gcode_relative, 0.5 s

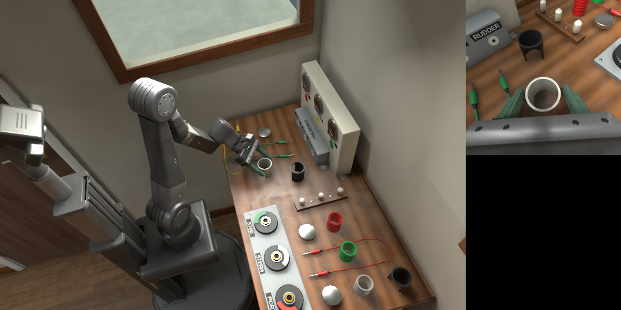R 442 104 920, 55 -43 -72, -61 -79 0, 69. Camera 296 -598 1940, 3 62 -79, 96 -25 -16

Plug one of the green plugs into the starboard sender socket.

G91 G1 X0.0 Y0.3 Z-0.4 A0.0 B0.0 C0.0 S51.0
